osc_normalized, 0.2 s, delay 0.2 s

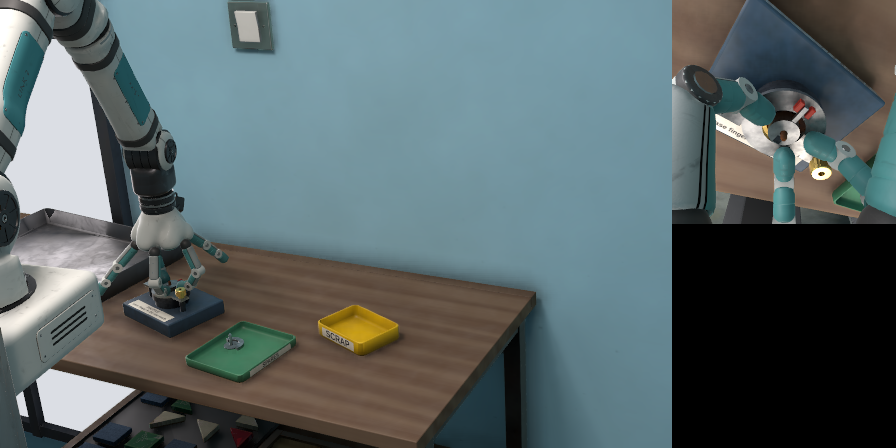R 568 59 52, 0 0 -100, -66 -75 0, 32, tips 0 -24 132, 113 -37 129, 14 19 132, -14 19 132, -113 -37 129. Camera -876 -909 852, 84 38 -38, 38 -92 -8

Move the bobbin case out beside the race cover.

[0.000, 0.000, 0.000, 0.000, 0.000, 0.000, 0.76, 0.000, -0.013, -0.002, 0.000, 0.000, 0.000, 0.008, 0.008, -0.001, 0.000, -0.009, -0.002, 0.000, 0.000, 0.000]
